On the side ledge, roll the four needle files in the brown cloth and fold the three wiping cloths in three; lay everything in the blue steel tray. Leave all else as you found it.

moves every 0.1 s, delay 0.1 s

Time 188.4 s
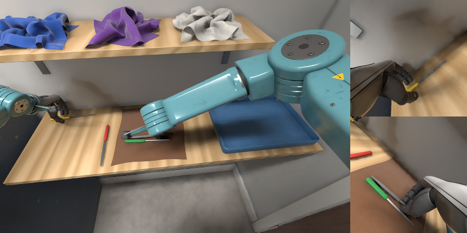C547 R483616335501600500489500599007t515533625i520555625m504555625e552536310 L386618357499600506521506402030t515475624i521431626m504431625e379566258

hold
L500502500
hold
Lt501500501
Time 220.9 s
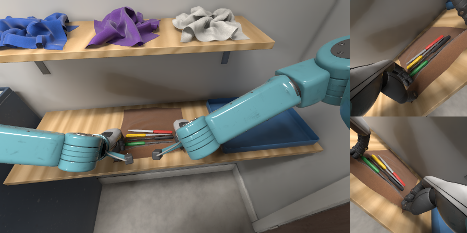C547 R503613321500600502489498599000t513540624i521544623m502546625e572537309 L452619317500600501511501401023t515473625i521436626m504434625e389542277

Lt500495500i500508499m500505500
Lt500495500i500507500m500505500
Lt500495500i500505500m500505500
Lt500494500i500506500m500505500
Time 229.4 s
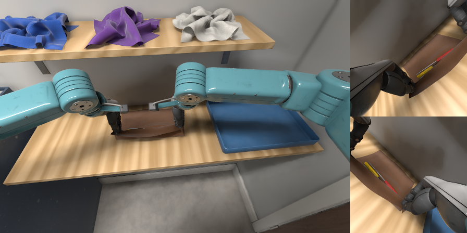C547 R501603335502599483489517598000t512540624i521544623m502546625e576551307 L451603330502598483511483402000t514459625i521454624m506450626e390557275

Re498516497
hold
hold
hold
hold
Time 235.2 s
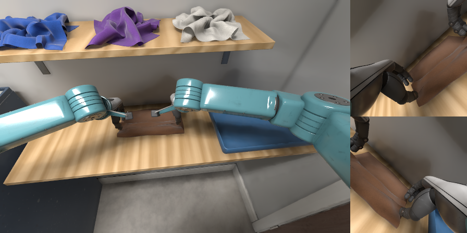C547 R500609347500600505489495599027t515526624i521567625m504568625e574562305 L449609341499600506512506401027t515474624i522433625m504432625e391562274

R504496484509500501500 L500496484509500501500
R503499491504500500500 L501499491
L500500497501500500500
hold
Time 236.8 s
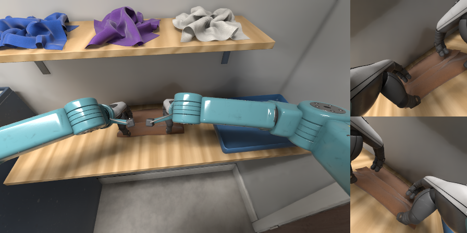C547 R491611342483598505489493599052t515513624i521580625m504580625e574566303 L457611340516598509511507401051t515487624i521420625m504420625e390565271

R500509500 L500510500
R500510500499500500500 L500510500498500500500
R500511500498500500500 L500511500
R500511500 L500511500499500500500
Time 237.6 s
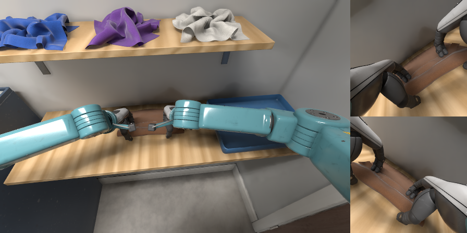C547 R491618343482598502489496599052t515513624i521580625m504580625e574570302 L457618339517598505511503401051t515487624i521420625m504420625e390568271

hold
hold
R500500499t500505500i500495500m500496500 L500501499t500494500i500504500m500504500
hold
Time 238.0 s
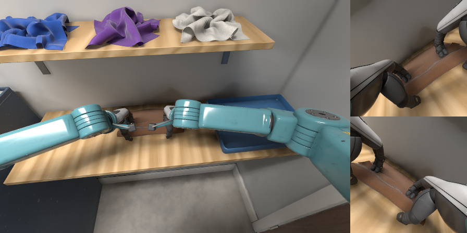C547 R491618343482598501489497599052t515513624i521580625m504580625e574570302 L457618339517598505511503401051t515487624i521420625m504420625e390568271

R501500499t500505500i500495500m500496500 L500501499i500504500m500504500
Rt500504500i500495500m500496500 Lt500496500i500504500m500504500
Rt500504500i500495500m500496500 Lt500496500i500504500m500504500
Rt500504500i500494500m500496500 Li501504500m500504500
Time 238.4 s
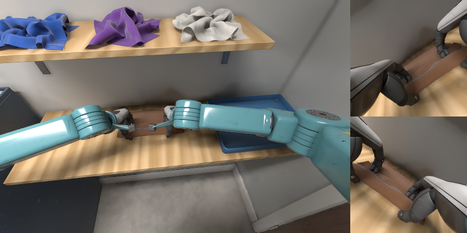C547 R491618342482598501489497599040t515519624i521573626m504575625e575570302 L457618339517598505511503401040t515480624i521426625m504424625e390568271

Rt500504500i500494500m500496500 Lt500497500i501504500m500504500
Rt500504500i500494500m500496500 Lt500497500i500504500m500504500
Rt500504500i500494500m500496500 Lt500496500i500504500m500504500
Rt500505500i500493499m500496500 Li500504500m500504500
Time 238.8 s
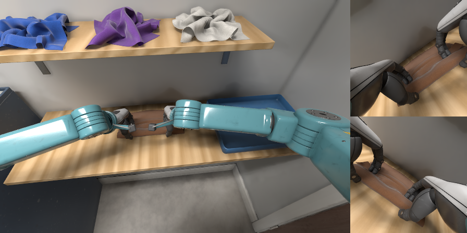C547 R491618342482598501489497599033t515522624i521569626m504570625e575570302 L457618339517598505511503401034t515478624i521431625m504428625e390568271

Ri500497499m500496500 Lt500495500i500504500m500504500
Rt500501499m500496500 Li500504500m500504500
Rm500496500 Lt500495500i500504500m500505500
Rt500505499i500496499m499500500 Lt500499500i500505500m500505500
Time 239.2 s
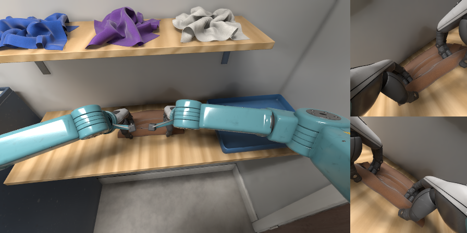C547 R491618342482598501489497599031t515521625i521568626m504567625e575570302 L457618339517598505511503401028t516475625i521434625m504431625e390568271

Rt500510499i500494499m500499499 Li500505500m500505500
Rt501514498i499492498m500498499 Li500505500m500505500
Rt501514498i499491498 Li500506500m500505500
Lt500494499i500503499m500501500
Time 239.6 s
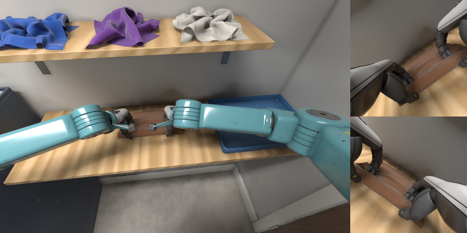C547 R491618342482598501489497599029t515523624i521567625m504567625e575570302 L457618339517598505512503401027t515478625i521437626m504435626e390568271

Lt501488498i499505498m500502499
Rm500497499 Lt501486497i499507497m500503498
Lt501488498i499506498m500503499
Rt500508498i500493498 Lt501489498i500506499
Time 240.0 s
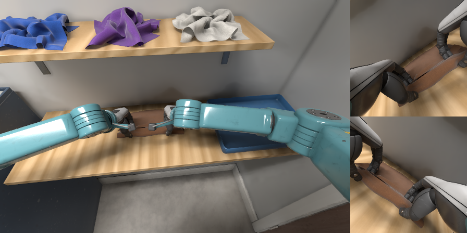C547 R491618342482598501489497599027t515525624i521566625m504567625e575570302 L457617340517598506512504401022t515474624i521439625m504434625e390568271

Rt500506499i500494499m500498500 Lt501491498i500505499m500504499
Rt500504499 Lt500496499i500502500
Li500501500
Rt500503499m500499500 Lt500499500
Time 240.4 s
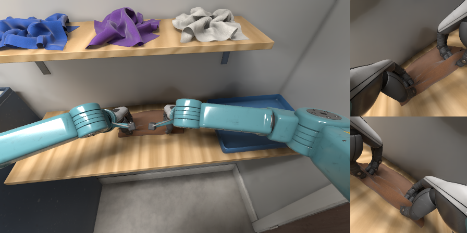C547 R491617343482598502489496599019t515530624i521562625m504565625e575570302 L457617340517598506511504401007t516465623i521445624m505441622e390567271

R500506499499500499500i500497500 Lt500497500i500501500m500498502
Rt500503500 Lt500499500i500501500
Rm500499500
Rt500503500i500497500 Lt500498500
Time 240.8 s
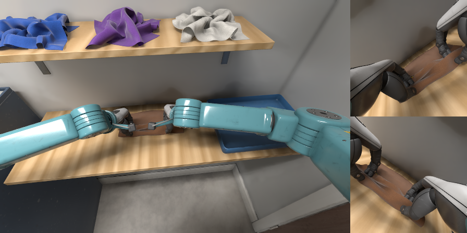C547 R491617343482598502489496599017t516531623i521561625m504565625e574570302 L457618339517598505512503401009t516465623i521444624m505439624e390568271

Rt500504499i500496499m500498500
Rt500505499i500495499m500497500
Rt500505499 Li500502500m500501501
Rt500505499i500496499
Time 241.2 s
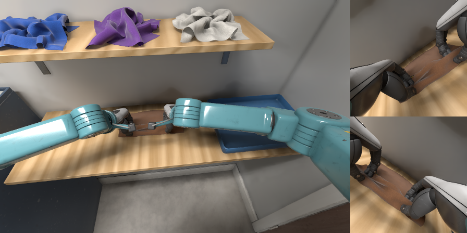C547 R491617343482598502489496599013t516533623i521559624m504563625e574570302 L457618339517598505511503401008t516465623i521444624m505440624e390568271

Rt499502500i500498500 Lt500497499i500503499
Rt499501500 Li500503499m500501500
hold
Rm500499500
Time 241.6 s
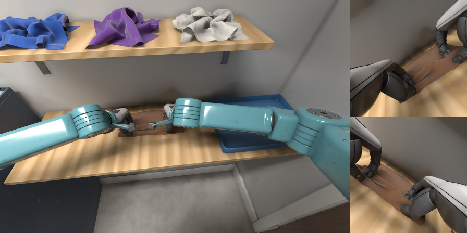C547 R491616343482598502489496599010t516535623i521558624m504562625e574570302 L457617339517598505511503401007t516465623i521445624m505442624e390568271

Rt499502500i500498500
Rm500499500
hold
Ri500498499m500498500
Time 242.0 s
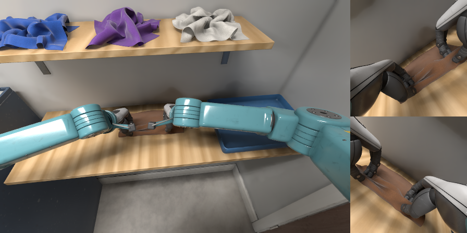C547 R491616343482598502489495599009t516535623i521557625m504561624e574570302 L457618339517598505511503401007t516465623i521445625m505442624e390568271

Rt499502499
hold
Ri500499500
R500509498t500502500
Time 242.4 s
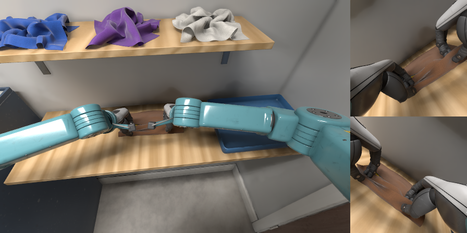C547 R491616343482598503489495599007t516536623i521556624m504559624e574570302 L457618339517598505511503401007t516465623i521445625m505442624e390568271

hold
hold
hold
Ri500500501 Lt500497500
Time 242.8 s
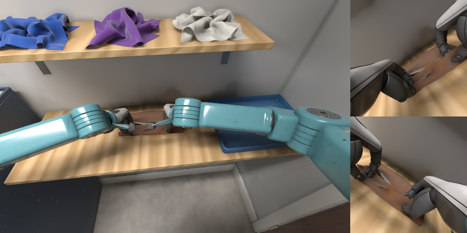C547 R491616343482598502489496599003t516537623i521554624m505556622e574570302 L457617339517598505511503401007t516465623i521445625m505441624e390568271

Rt500502499i500499500m500503503
Rt500503499i500498500
hold
Rt500501500i500499500 Lt500497499i500503499m500501500
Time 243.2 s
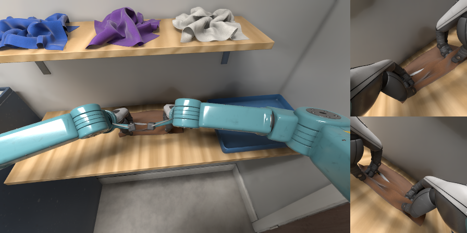C547 R490617343482598502489496599001t516538622i521554624m505554621e574570302 L457617339517598505511503401006t516464623i521445624m505441624e390568271

hold
hold
hold
Rm499503503
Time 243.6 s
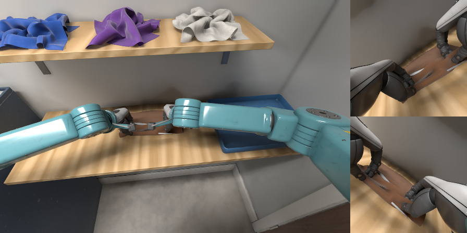C547 R490617343482598502489496599001t516538623i521554624m505554621e574570302 L457617339517598505511503401006t515464623i521446624m505441625e390568271

Rt500503500i500498500
Rt500504499i500498499
Rt500506499i499497499m500503503
Rm500502502
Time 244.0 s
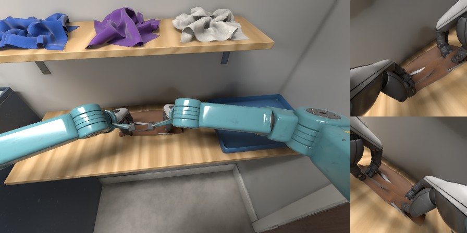C547 R490616343482598502489496599000t516538623i521553624m504553622e574570302 L457617339517598505511503401006t515465623i521446624m505441625e390568271

Ri500496499
hold
Rt500506498i500495498m500502502
hold
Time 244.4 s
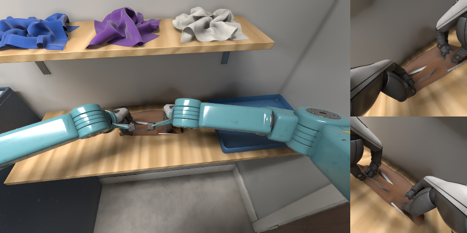C547 R490616343482598502489496599000t516539623i521554625m504553622e574570302 L457617339517598505511503401006t515465623i521446624m505441625e390568271

Ri499495498
hold
Rm500502502
hold
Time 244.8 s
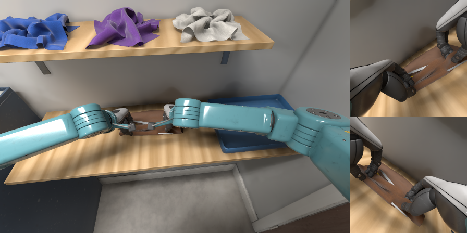C547 R491616343482598502489496599000t516539623i521554624m505553622e574570302 L457617339517598505511503401006t515465623i521446624m505441625e390568271

R501507501t499501499i500501500m500506503 Lt500501500i500497500m499498500
R501506501t499489501i501512502m499516504 L500504501t500509501i500488501m499491500
Rt499480501i501521501m500517503 Lt500515501i500482501m500486500
Rt499479501i500522500m499523503 Lt500515502i500484501m500487501
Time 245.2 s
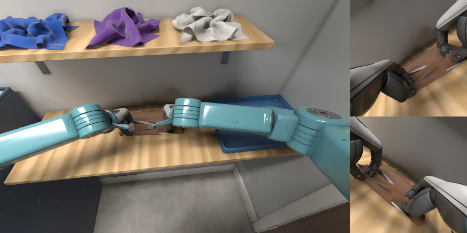C547 R491616343483598502489496599008t516535624i521558625m504556622e574570302 L457618339517598505512503401015t515468623i521439625m504437625e390568271

Ri500519499m500522503 Lt500510501
Rt500494500i500514499m500520503 Lt500504500
Ri500504500m500517503
Ri500498501
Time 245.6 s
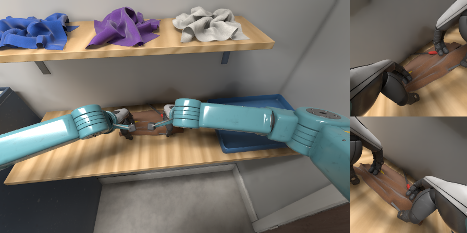C547 R491617342483598502489496599045t515517624i521579624m505576624e574570302 L457618339517598505511503401039t515480625i521427625m504427625e391568271

Ri500495501
Rm499498501
Rt500501500m500492500
R500498500m500491500 L500498500
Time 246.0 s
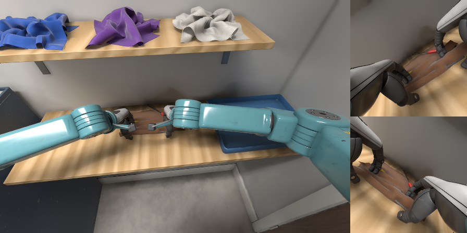C547 R491618342483598501489497599049t515517624i521576625m504585626e574570302 L457618339517598505511503401039t515480624i521427625m504426625e390568271

R500495500m500493499 L500494500
R500491501e501492503 L500490501
R500488501 L500488501
R501487501500500499500 L499487501500500501500
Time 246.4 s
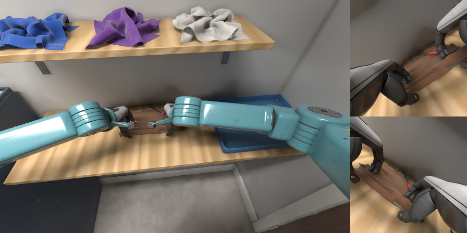C547 R491615343483598502489497599044t515518624i521576625m504577625e574569302 L457615339517598505511503401039t515480624i521427625m504426625e390567271

R503488502499500497500 L497487501499500503500
R511489504499500495500 L491488501498500504500
R519489507499500494500 L485489501497500505500
R523491508499500494500 L482492501497500505500
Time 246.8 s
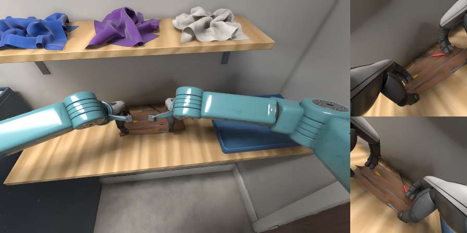C547 R494610344488599501489498599044t515518624i521576625m504576625e575565304 L454610340512599503511502401039t515480624i521427625m504426625e390564272

R519494507499500495500 L484494501498500505500
R513497504499500497500 L490498500
L496499500
hold
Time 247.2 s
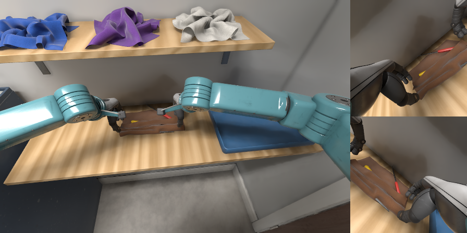C547 R501608346493600499489500599044t515518624i521576625m504576625e579562304 L448608340507600501511500401039t515480624i521427625m504426625e388561272

hold
R500501501 L500501501t500499500i500501500m500501500
R500502504500500499500t500505500i500494500m500494500 L499502502500500501500t500495500i500505500m500505500
R501504508500500498500t500511500i500489500m500489500 L498504504499500502500
R501505512500500497500t500505500i500496500m500498500 L497506507499500503500t500495500i500505500m500505500
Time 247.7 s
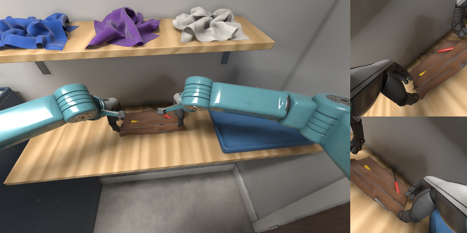C547 R501608347494600499489500599042t515518624i521575625m504575625e579562304 L448608340507600501511500401037t515479624i521428625m504427625e388561272

R501506514500500497500t499500500i500499500m500499500 L497507508500500503500t500496500i500504500m500505500
R501507512501500497500t500502500i500497500m500497500 L497507507500500503500t500497500
R501508508501500497500t500506499i500495499m500497499 L498507505500500504500i500503499m500502499
R500508504t501516496i499489497m500494498 L499507503t501489498i499508498m500504499
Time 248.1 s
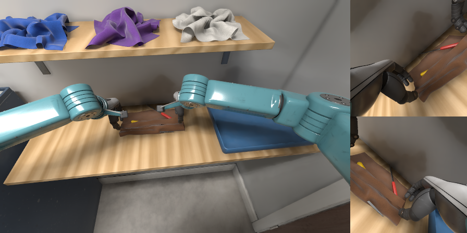C547 R502610351498600499489501599032t515523624i521570625m504571625e576562304 L447610343503600500511500401026t515474624i521433625m504433626e390562273

R500508501500500499500t500502500i500499500m500498500e498500501 L500507501t500499500i500501500m500501500
R500508500t500504499i500497500m500498500 L500507499t500493498i500505499m500503499e500500500
R500508500t499494502i501504502m500501501 L500507499t499504501i500496501m500498500
R500508500t500503500i500498500m500499500 L499506500
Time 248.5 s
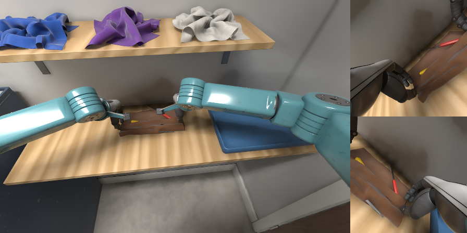C547 R502614353500600500489500599018t515532623i521563625m504566625e575562305 L447614343500600500511500401017t516469624i521438625m504436625e391562274

R500508500t500496502i500503501m500500501 L500507500m500498501
R500507500t500498500 L500505500
R500505500 L500504500
Rt500498500i500501500
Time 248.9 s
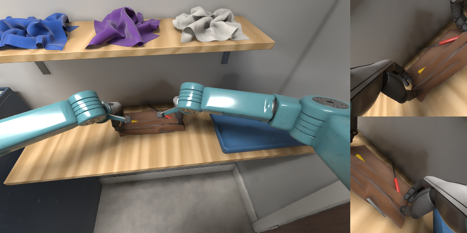C547 R502617353500600500489500599020t515530624i521565626m504565625e575564304 L446616344500600500511500401022t515471624i521435625m504435625e391563274

hold
R500500500
hold
Rt500503500i500497500m500497500 Lt500497500i500502500m500503500
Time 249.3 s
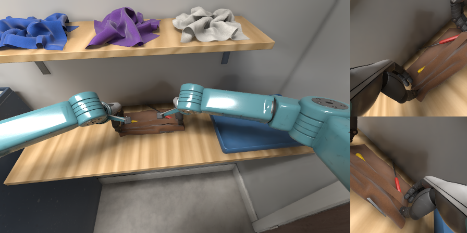C547 R502618353500600500489500599023t515528624i521566626m504566626e575564304 L446617344500600500511500401022t515471624i521435625m504435625e391563274

Rt500505500i500494500m500494500 Lt500494500i500504500m500505500
R500499500t500505500 Li500504500m500505500
Rt500505500i500494500m500494500 Lt500495500i500505500m500505500
Rt500504500i500494500m500494500 Lt500496500i500505500m500505500
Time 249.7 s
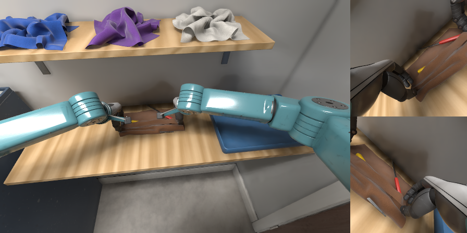C547 R502618353500600500489500599016t515531624i521562626m504562626e575564304 L446617344500600500511500401016t515468624i521437625m504438625e391563274

Rt500504500i500494500m500494500 Lt500496500i500505500m500505500
Rt500504500i500494500m500494500 Lt500496500i500505500m500505500
Rt500504500i500493499m500494499 Lt500496500i500505500m500505500
Rt500505500i500493499m500494500 Lt500496500i500505500m500505500
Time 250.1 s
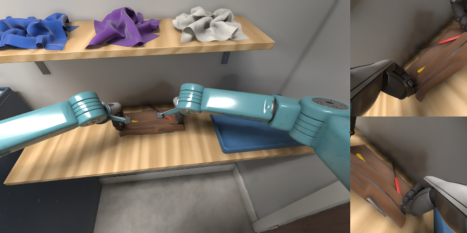C547 R502617353500600500489500599003t515536624i521555626m504554626e575564304 L446617344500600500511500401004t515463624i521443625m504444626e391563274

Rt500505500i500494499m500494500 Lt500495500i500506500m500506500
Rt500506500 Lt500494500i500506499m500506500
Rt500508499 Lt500493499i500507498
Rt500508499 Lt500493498m500503498
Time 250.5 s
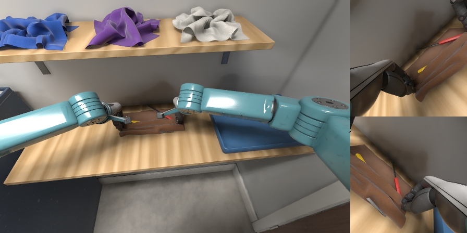C547 R502617353500600500489500599000t515539625i521549625m504548626e575564304 L446617344500600500511500401000t515461626i521447626m504450626e391563274

Rt500508498i499497499m501497498 Lt502482493i499513495m501507496
Rt502516493i498491496m501494496 Lt503473488i498519492m501510494
Rt503525489i498484493m501491495 Lt503469486i497521491
Rt503527486i498481491m501490494 Lm501509495
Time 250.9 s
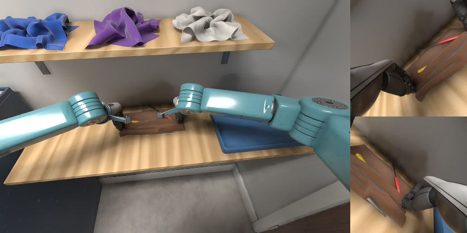C547 R502617353500600500489500599000t515542625i521550625m504547626e575564304 L446617344500600500511500401000t515461626i522449626m504452626e391563274

hold
Rt505525488
Rm502493496
hold
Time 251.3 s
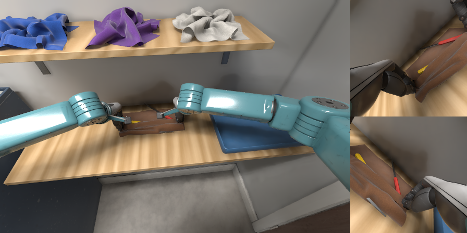C547 R502617353500600500489500599000t513545623i521549625m503545624e575564304 L446617344500600500511500401000t514462626i521450625m507453625e391563274

hold
R500498499 L500498499
R501495497 L500495498
R501492496 L500492497
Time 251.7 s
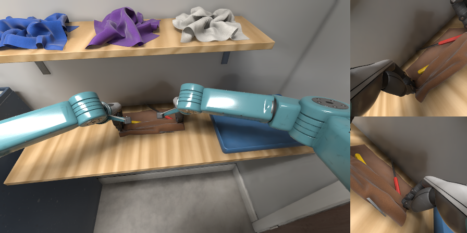C547 R502617353500600500488500599000t514545624i521549625m504545625e575564304 L446616343500600500511500401000t514462626i521450625m507453625e391563274

R501490495 L500492497
R500489495 L501491496
R500489495 L501490496
R500491495 L501491497
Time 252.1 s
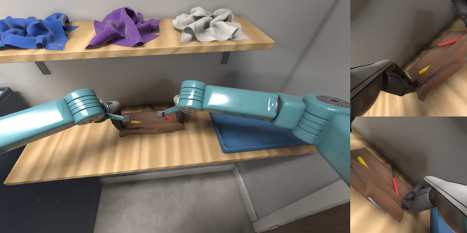C547 R503613351500600500489500599000t514545624i521549625m504545625e576563304 L446613342500600500511500401000t513459625i521455624m507451626e390562273

R500494497 L501494499
Rt501498501i500501500m500505501
R500499500 L500500500
Rt501498500i500501500m500505501
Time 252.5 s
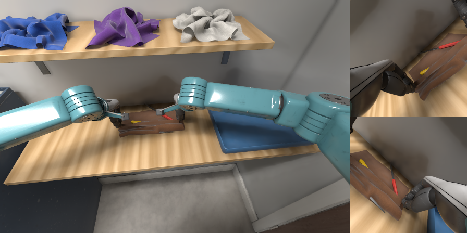C547 R503611349500600500489500599000t514544624i521550626m504546625e576562305 L447610341500600500511500401000t513459625i521455624m507451626e390561273

Rt500502499i500498499m500502500
Rt500502499
Rt500503499i500497499
Rt501503499
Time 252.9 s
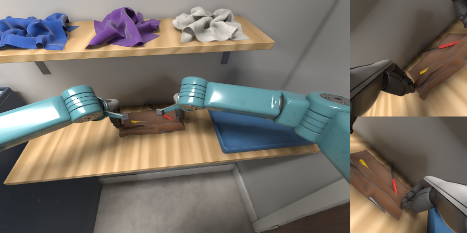C547 R503610349500600500489500599000t514543624i522552626m504550625e576561305 L447610341500600500511500401000t513459625i521455624m507450626e390561273

Rm500499500
hold
hold
hold
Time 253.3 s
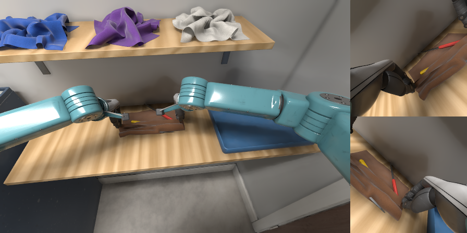C547 R503610349500600500489500599000t514543624i522552626m504550625e576561305 L447610341500600500511500401000t513459625i521455624m507450627e390561273

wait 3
Rt500502499
hold
hold
Rt500503499
